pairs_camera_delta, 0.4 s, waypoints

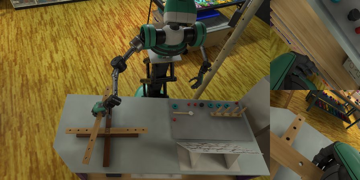R -242 175 1204, -8 58 81, -99 -11 -2, 29, tips 15 25 124, 20 69 126, 3 68 125, -12 67 121, -28 65 109. L 516 -50 1599, -89 44 10, -45 -84 -31, 52, tips 15 -13 124, 21 -80 125, 4 -81 125, -12 -80 121, -27 -83 110. Base. Camera 2077, 8 -59 -80

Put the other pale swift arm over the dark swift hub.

R: position x=+0 y=-1 z=-1 rotation rx=-0.2 ry=+0.0 rz=+0.0 grip=-15 thumb thumb_x=+3 thumb_y=+45 thumb_z=-22 index index_x=+0 index_y=-28 index_z=-11 middle middle_x=+2 middle_y=-13 middle_z=-5 ring ring_x=+1 ring_y=-5 ring_z=-1 little little_x=+0 little_y=+0 little_z=+0 | L: position x=+0 y=+0 z=+0 rotation rx=-0.3 ry=-0.1 rz=+0.1 thumb thumb_x=+0 thumb_y=+1 thumb_z=+0 index index_x=+0 index_y=+0 index_z=+0 middle middle_x=+0 middle_y=-1 middle_z=+0 ring ring_x=+0 ring_y=+0 ring_z=+0 little little_x=+0 little_y=+1 little_z=+0 | base forward=+1 left=+0 turn_left=+5.6
